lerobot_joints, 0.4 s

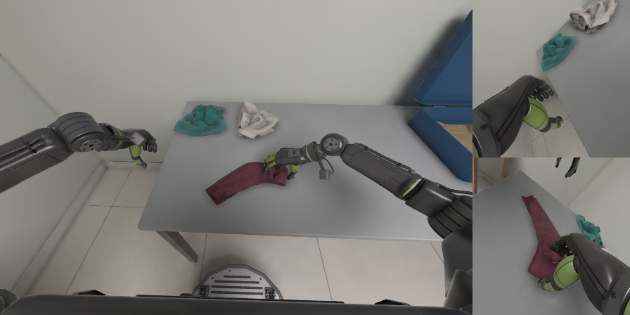R joints 53 49 -66 91 100 -52 -51, 480 -150 784, 3 14 -99, 24 96 14, 71, tips 15 4 124, 21 90 125, 4 90 125, -12 88 121, -27 91 109. L joints 61 74 -63 122 57 -66 45, 459 302 899, 0 0 -100, -100 9 0, 51, tips 15 -14 124, 21 -80 125, 4 -80 125, -13 -80 122, -28 -83 110. Torso joints 367. Base. Head 1 50. Camera 99 3 1331, 64 2 -77, 3 -100 0
{"right_j1.pos": 52.6, "right_j2.pos": 48.8, "right_j3.pos": -65.8, "right_j4.pos": 91.0, "right_j5.pos": 100.0, "right_j6.pos": -52.2, "right_j7.pos": -51.3, "right_grip.pos": 74, "right_thumb_x.pos": 15.0, "right_thumb_y.pos": 3.9, "right_thumb_z.pos": 124.5, "right_index_x.pos": 20.8, "right_index_y.pos": 89.6, "right_index_z.pos": 125.4, "right_middle_x.pos": 4.0, "right_middle_y.pos": 90.3, "right_middle_z.pos": 125.2, "right_ring_x.pos": -12.3, "right_ring_y.pos": 88.1, "right_ring_z.pos": 121.5, "right_little_x.pos": -27.4, "right_little_y.pos": 90.6, "right_little_z.pos": 108.7, "left_j1.pos": 60.5, "left_j2.pos": 74.1, "left_j3.pos": -62.6, "left_j4.pos": 121.5, "left_j5.pos": 57.4, "left_j6.pos": -65.6, "left_j7.pos": 45.1, "left_grip.pos": 53, "left_thumb_x.pos": 15.2, "left_thumb_y.pos": -13.9, "left_thumb_z.pos": 124.2, "left_index_x.pos": 20.9, "left_index_y.pos": -80.0, "left_index_z.pos": 125.2, "left_middle_x.pos": 3.7, "left_middle_y.pos": -80.5, "left_middle_z.pos": 125.4, "left_ring_x.pos": -12.7, "left_ring_y.pos": -80.5, "left_ring_z.pos": 121.8, "left_little_x.pos": -27.7, "left_little_y.pos": -83.3, "left_little_z.pos": 109.6, "t1.pos": 366.9, "forward.pos": 0.0, "left.pos": 0.0, "turn_left.pos": 0.0, "pan.pos": 1.5, "tilt.pos": 49.9}

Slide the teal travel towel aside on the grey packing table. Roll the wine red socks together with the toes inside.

{"right_j1.pos": 51.5, "right_j2.pos": 49.5, "right_j3.pos": -64.7, "right_j4.pos": 90.7, "right_j5.pos": 101.9, "right_j6.pos": -52.0, "right_j7.pos": -53.5, "right_grip.pos": 60, "right_thumb_x.pos": 15.0, "right_thumb_y.pos": 10.5, "right_thumb_z.pos": 124.5, "right_index_x.pos": 20.8, "right_index_y.pos": 82.6, "right_index_z.pos": 125.4, "right_middle_x.pos": 4.0, "right_middle_y.pos": 82.1, "right_middle_z.pos": 125.2, "right_ring_x.pos": -12.3, "right_ring_y.pos": 81.9, "right_ring_z.pos": 121.5, "right_little_x.pos": -27.1, "right_little_y.pos": 86.1, "right_little_z.pos": 109.5, "left_j1.pos": 60.5, "left_j2.pos": 74.0, "left_j3.pos": -62.6, "left_j4.pos": 121.5, "left_j5.pos": 57.4, "left_j6.pos": -65.6, "left_j7.pos": 45.1, "left_grip.pos": 54, "left_thumb_x.pos": 15.4, "left_thumb_y.pos": -14.1, "left_thumb_z.pos": 124.2, "left_index_x.pos": 20.8, "left_index_y.pos": -79.3, "left_index_z.pos": 125.2, "left_middle_x.pos": 3.7, "left_middle_y.pos": -80.4, "left_middle_z.pos": 125.4, "left_ring_x.pos": -12.7, "left_ring_y.pos": -80.0, "left_ring_z.pos": 121.9, "left_little_x.pos": -27.6, "left_little_y.pos": -83.3, "left_little_z.pos": 109.6, "t1.pos": 366.9, "forward.pos": -0.1, "left.pos": 0.0, "turn_left.pos": 0.0, "pan.pos": 1.5, "tilt.pos": 50.0}
